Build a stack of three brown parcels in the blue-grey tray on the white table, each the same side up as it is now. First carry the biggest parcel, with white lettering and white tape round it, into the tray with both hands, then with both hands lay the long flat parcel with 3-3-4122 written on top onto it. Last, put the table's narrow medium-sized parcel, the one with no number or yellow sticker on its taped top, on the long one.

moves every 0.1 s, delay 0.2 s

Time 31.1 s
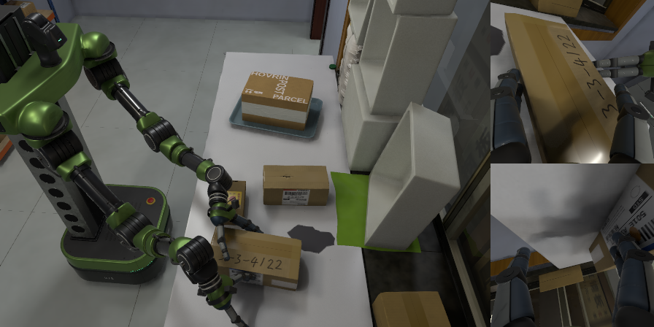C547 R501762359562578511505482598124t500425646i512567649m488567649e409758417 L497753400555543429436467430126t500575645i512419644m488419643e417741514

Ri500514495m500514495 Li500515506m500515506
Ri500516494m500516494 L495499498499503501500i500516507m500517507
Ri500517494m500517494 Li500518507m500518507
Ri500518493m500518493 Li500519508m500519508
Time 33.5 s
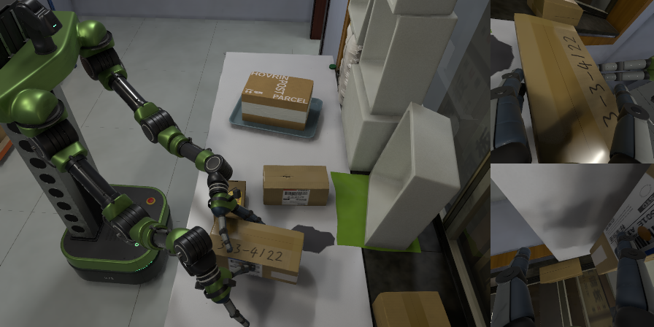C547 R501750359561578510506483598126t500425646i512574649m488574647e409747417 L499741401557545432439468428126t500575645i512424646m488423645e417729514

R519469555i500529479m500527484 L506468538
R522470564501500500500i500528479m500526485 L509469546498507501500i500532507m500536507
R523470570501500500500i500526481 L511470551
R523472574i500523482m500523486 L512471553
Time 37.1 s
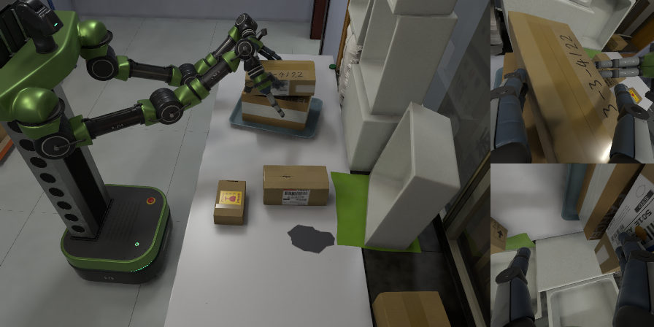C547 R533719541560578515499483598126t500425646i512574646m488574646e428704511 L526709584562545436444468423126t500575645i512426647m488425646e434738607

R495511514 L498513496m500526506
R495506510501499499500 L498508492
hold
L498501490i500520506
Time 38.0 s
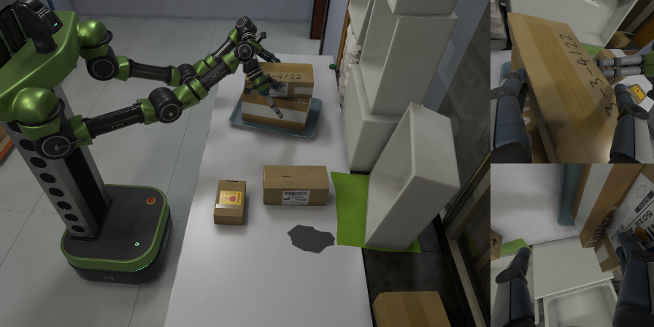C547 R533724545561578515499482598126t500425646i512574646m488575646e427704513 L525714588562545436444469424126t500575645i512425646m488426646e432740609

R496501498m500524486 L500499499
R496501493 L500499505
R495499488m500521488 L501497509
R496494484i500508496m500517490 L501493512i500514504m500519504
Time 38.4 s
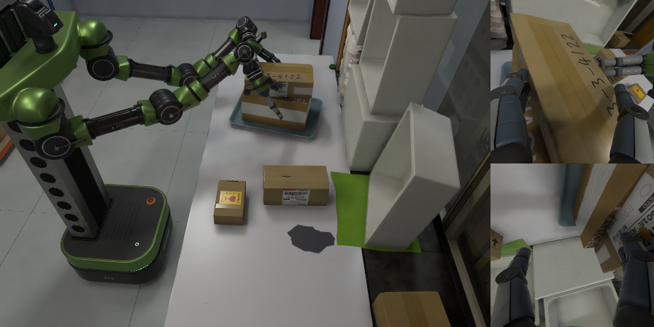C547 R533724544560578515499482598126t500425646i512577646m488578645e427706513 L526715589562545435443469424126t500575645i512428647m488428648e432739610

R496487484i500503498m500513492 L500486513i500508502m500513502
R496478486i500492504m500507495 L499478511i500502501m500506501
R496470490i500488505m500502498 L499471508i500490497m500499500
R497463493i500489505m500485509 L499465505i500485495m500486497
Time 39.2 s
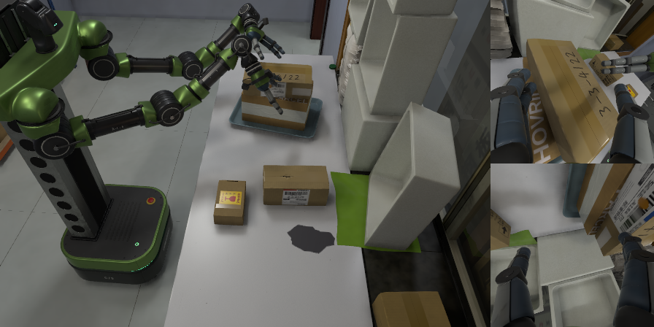C547 R531712537560578515498482598126t500425646i512575646m488580644e428706510 L527701595560544433441467426126t500575645i512429648m488433649e436727614

R519511436503498502500 L517470453504496502500
R517513436502498501500m500499500 L515481442504497502500
R514514440501498501500 L512490435504498502500
R511514446501498501500 L510502432504498503500
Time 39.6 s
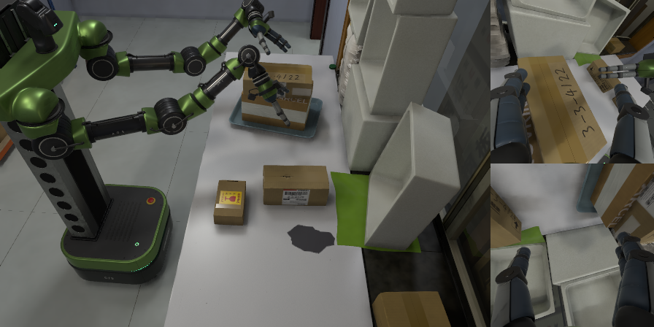C547 R538713518558579518497479598126t500425646i512574647m488575647e433707501 L533691584561548436444469423126t500575645i512426647m488427647e440718610

R510513450 L507509430503499504500
R508513453500498500500 L505516430503499504500
R507512454500498500500 L504519431502500504500
R506511454500498500500 L503521432502500504500
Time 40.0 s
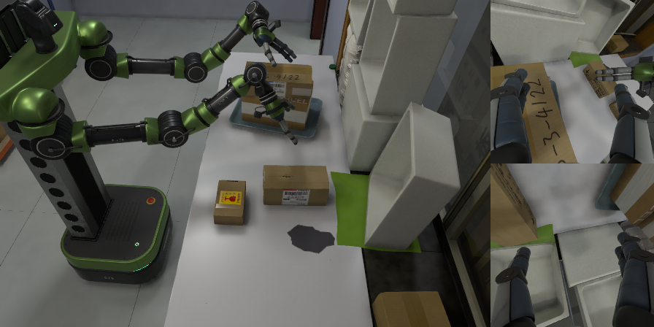C547 R542718501557580521495478597126t500425646i512574647m488574647e436712490 L536692561560553440447470421126t500575645i512426647m488427647e444718597

R506510451501498500500 L502523432501500504500
R505509448501498500500 L502525432501499505500
R504509444502497500500 L503526433500499505500
R504508439502497499500 L505526434500499506500
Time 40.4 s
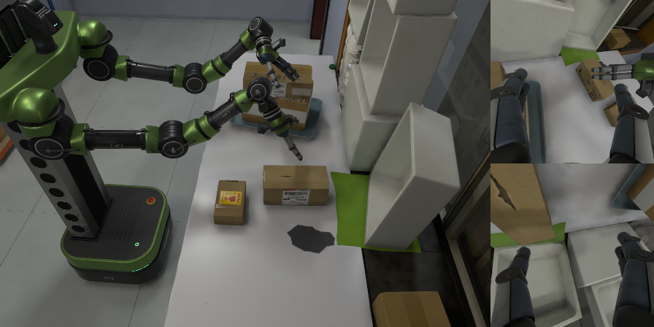C547 R545722485556580522493478597126t500425646i512574647m488574647e437715481 L538699538557557441448469420126t500575645i512426647m488427647e445723584

R503508434502497499500 L507526435499498506500
R502509431502498499500 L508526437499497507500
R500512430502498498500 L509528439500496507500
R499516432502497498500 L507529440500495507500
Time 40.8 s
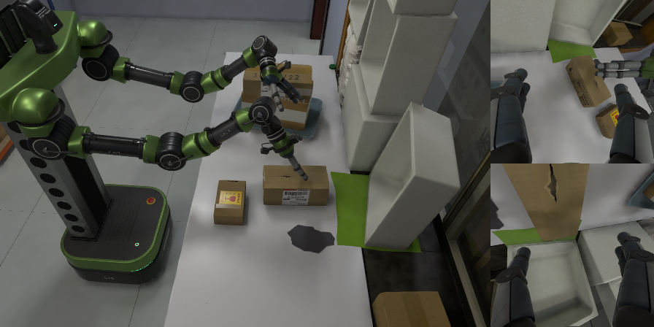C547 R546725468555579526490476597126t500425646i512574647m488574647e437718469 L540707519554561441451466420126t500575645i512426647m488427647e444725571

R498520437502497497500 L504531440500494507500
R498524447 L500532441501494507500
R498527457501498498500 L495531445501494506500
R498528469500498498500 L491528450501495505500
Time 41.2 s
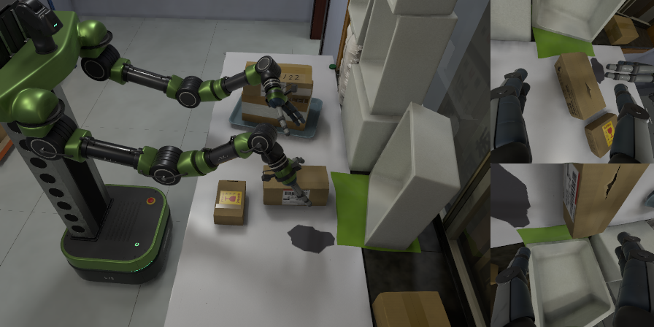C547 R547731442556577530486474595126t500425646i512574647m488574647e436721455 L543719496551566445460461417126t500575645i512426647m488427647e443723560

R498526477500498498500 L489525456501495503500
R497524483 L488522463501496502500
R497519488500499499500 L489517470501497501500
R498512494 L492510482501498501500
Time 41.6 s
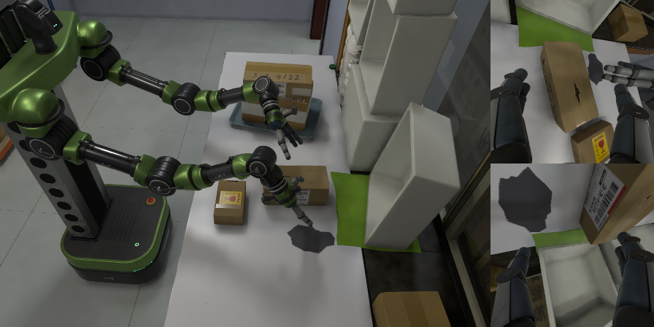C547 R547741431557576532483473595126t500425646i512574647m488574647e433725448 L540729479550569449467460414126t500575645i512426647m488427647e441724550

hold
hold
hold
hold
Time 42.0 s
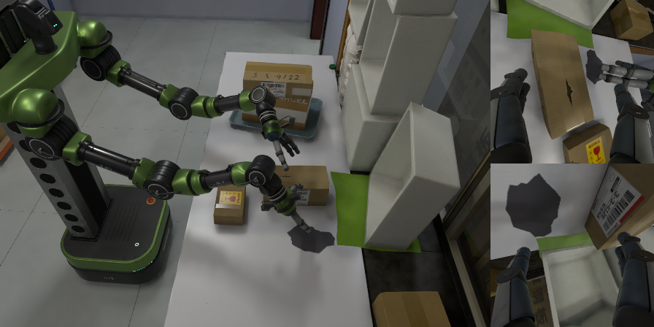C547 R546745429557576532482473595126t500425646i512574647m488574647e432728446 L538732473551571451470461413126t500575645i512426647m488427647e438726545

L499499501
R498499500e500497500 L499500501e501495501
Re499495500 Le500492501
Re498492501 Le499490501
R499499501e497489501 Le498487501
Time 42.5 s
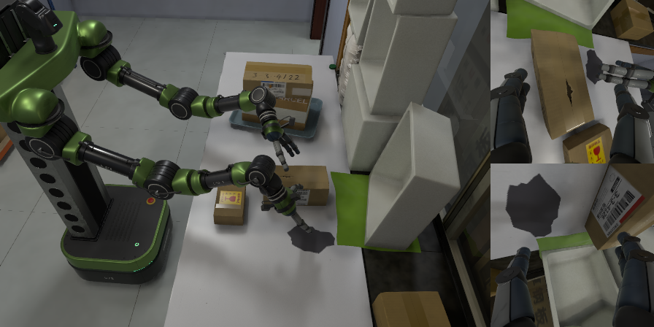C547 R546745429557576532482473595126t500425646i512574647m488574647e432728446 L539733473551571451470461413126t500575645i512426647m488427647e438726545

Re497487501 Le498485502
Re497486501 Le498484502
Re497486501 Le498484502
Re497487501 L498499501e499485501
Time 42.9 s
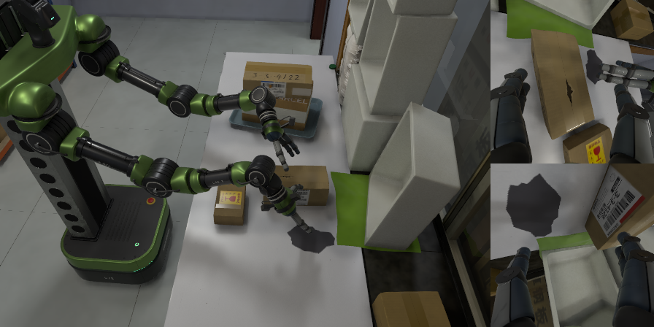C547 R546745429557576532482473595126t500425646i512574647m488574647e431726447 L539733473551571451470461413126t500575645i512426647m488427647e437723545

R498499501e498489501 L498498501e499487501
R499498501
hold
hold
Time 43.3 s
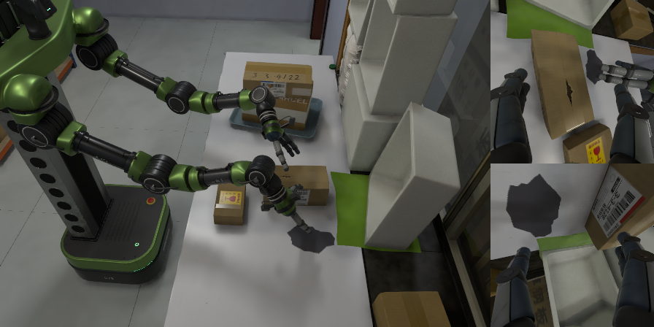C547 R546745429557576532482473595126t500425646i512574647m488574647e430722447 L539732473551571451470461413126t500575645i512426647m488427647e436720546

hold
hold
R498509501 L499510501
R498521501 L499522500
R498531502 L498532499
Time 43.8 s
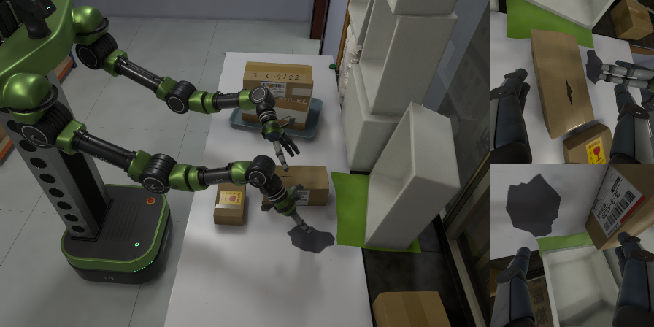C547 R546745429557576532482473595126t500425646i512574647m488574647e430721447 L538733473551571451470461413126t500575645i512426647m488427647e436719546

R499532504 L498532497
R499526509 L498526492500500499500
R499519514 L498519488
R499510518 L498511484
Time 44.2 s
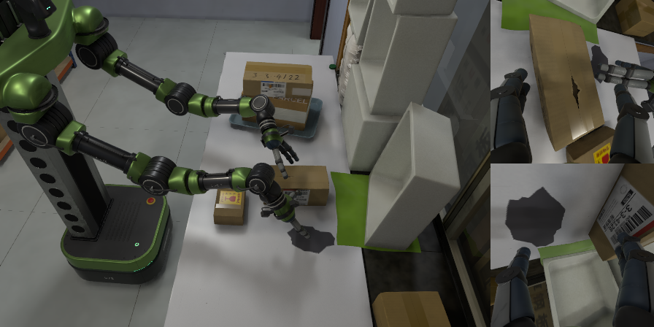C547 R546755429557576532482473595126t500425646i512574647m488574647e429724447 L538743472551571451470461413126t500575645i512426647m488427647e435721546

R499503518 L498504484
R499500517 L497500486
R499500515 L497498488
R500501513i500505498m500505498 L497499491i500505502
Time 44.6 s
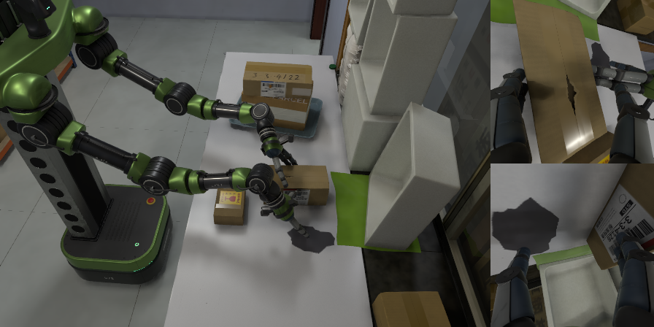C547 R546758434557575532482473595126t500425646i512571648m488571648e428727450 L539747467551571451470462413126t500575645i512423645m488423645e435719543

Ri500508497m500508497 Li500509504m500509504
Ri500511496m500511496 Li500513505m500513505
R500501508i500513496m500513496 L497498497i500515506m500515506
R500497508i500515495m500514495 L496494498i500517507m500517507
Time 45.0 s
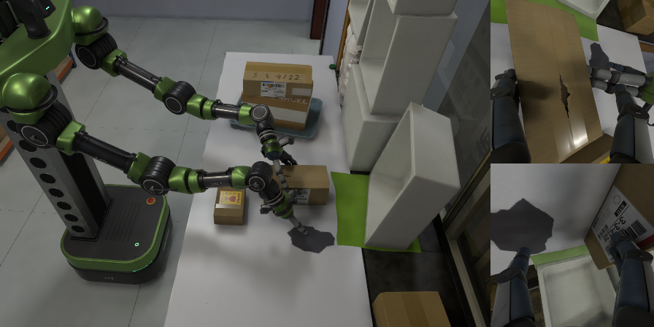C547 R546758435557575533482473594123t500425646i512566649m488566649e427728451 L539747465552571452470463412126t500575645i512416642m488416642e435717542

R500492510i500516494m500515494 L496488499i500519508m500518508
R501484513i500517493m500516494 L496481502i500520508m500520508
R501477517i500519492m500518493 L497475505i500522508m500522508
R501474521i500520491m500520492 L497473509i500523508m500523508
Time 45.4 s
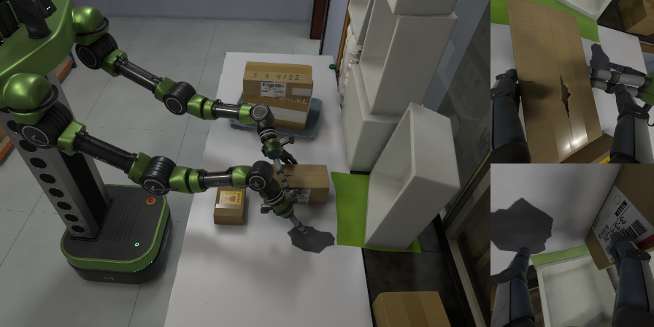C547 R546757436557576532482473595124t500425646i512566650m488566649e428728451 L539746466552571453471463412126t500575645i512418643m488418643e435717542

R501476524i500521490m500521491 L497475511i500524508m500524508
R501482522i500522490m500522490 L497482507i500524508m500525509
Ri500522489m500523489 L496489502i500525508m500525509
Ri500523489m500524488 Li500526508m500526509
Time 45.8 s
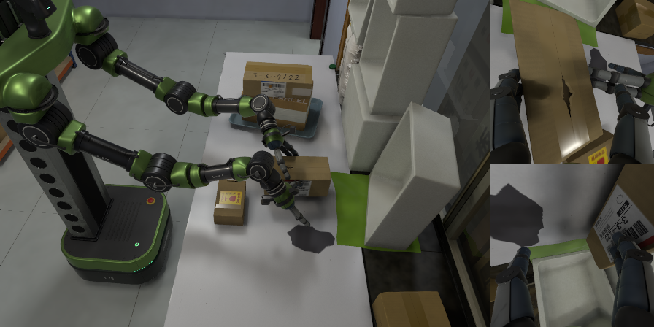C547 R547750440557576531483474595125t500425646i512568649m488568649e429726453 L540738470552571453471463412126t500575645i512420644m488420644e436718544

Ri500524488m500524488 L495496494i500527508m500527508
Ri500524488m500525487 Li500527508m500528508
Ri500524488m500525487 Li500528508m500529508
R500493516i500525487m500526486 L496492498i500528508m500529508
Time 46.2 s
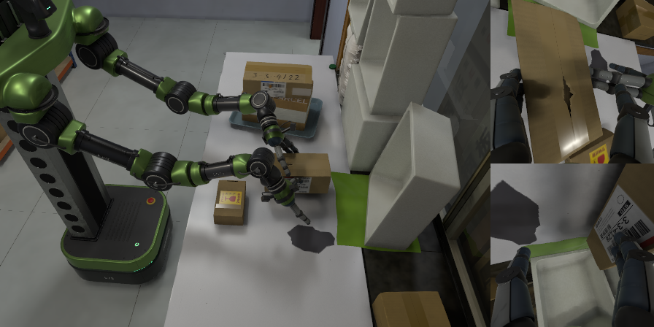C547 R547749440557576531483474595126t500425646i512570648m488569649e429725453 L540737472552572454472463411126t500575645i512422645m488421645e436719545

R502485525i500525487m500526486 L497485507497504500500i500529508m500530508
R503476538500500500500i500525487m500526486 L499476519m500530508
R504469550i500525487m500526486 L500469530i500529508m500531508
R505465559i500525487 L500465538i500529507
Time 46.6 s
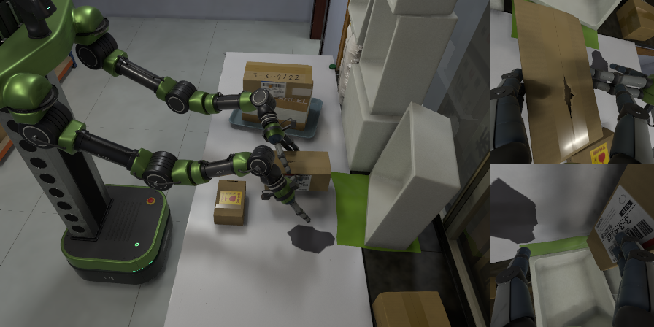C547 R547747442557576531483474595126t500425646i512572647m488572647e429725454 L540735475552572454471464411126t500575645i512423646m488423645e436719546

R505462564501500499500i500524486m500525486 L501462544497504500500i500530507m500531507
R505460567m500525486 L501461546497505500500m500532507
R504458568 L501459546i500530507m500532507
R503456567501500500500i500523485m500523487 L500457545497505500500m500532507
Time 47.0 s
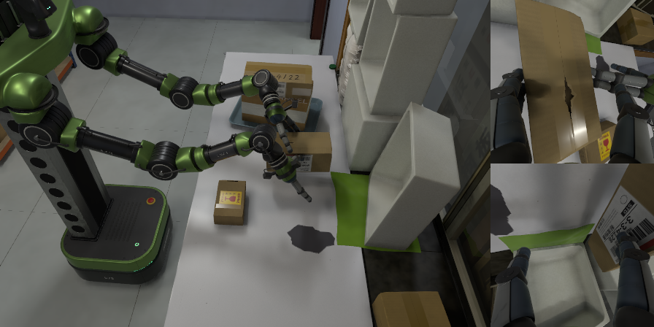C547 R549737457558576530484474595126t500425646i512574648m488575646e432721461 L542724490552572453471464412126t500575645i512425646m488424646e439719553

R501454566i500523484 L498454543497505500500
R500452564i500523484m500521488 L497452541
R498451563501500500500i500522483 L496450539497505500500i500530507m500532507
R496450562501500499500i500520484m500520489 L494450539
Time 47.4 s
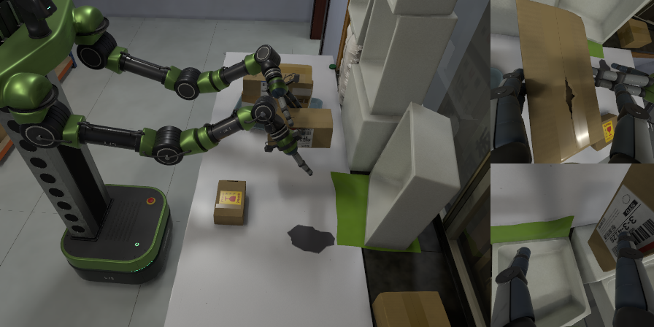C547 R550723475558576530485473595126t500425646i512576648m488577645e435712470 L544711509551572453469464412126t500575645i512425646m488425646e442715562

R494450562i500518485m500519489 L492450539m500532507
R491452562 L490452541498505500500m500532507
R489455564501500500500i500518490 L488455543
R485461567i500516492m500524486 L485460546
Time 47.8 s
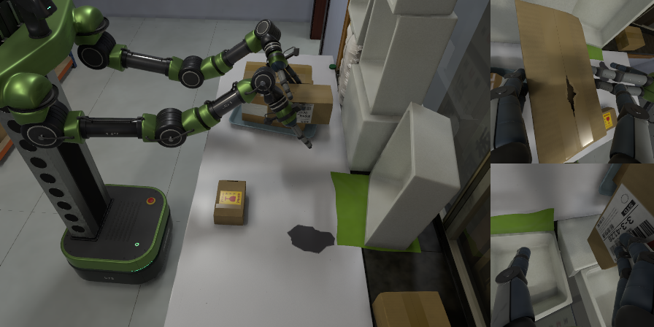C547 R550707492559575530486473595126t500425646i512575643m488573648e437701479 L543695525551572452469463412126t500575645i512427647m488427647e446707571

R483467570i500515494 L483467549
R481474572m500525486 L481475551i500527506m500529506
R480482572501500500500i500516495 L480482552497504500500i500526506
R479489570i500516495m500526486 L480489550m500528506
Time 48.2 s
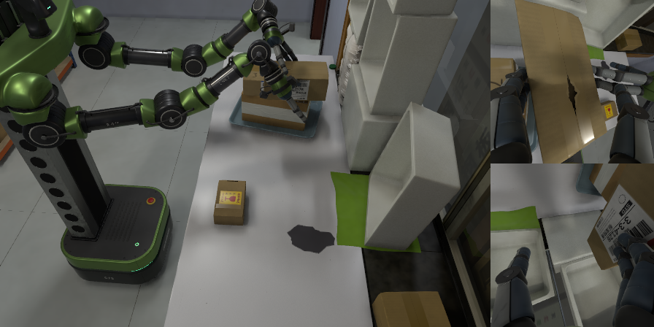C547 R546695510559575530486472595126t500425646i512573643m488571647e437690489 L539683544550572452468464413126t500575645i512428647m488428647e447700581

R479495566i500518494m500527485 L481496546498504500500i500525506
R480499561i500520492 L482501541498504500500m500527506
R481503556i500521491m500528485 L483505536
R482506550m500528485 L484508530i500524506m500526506
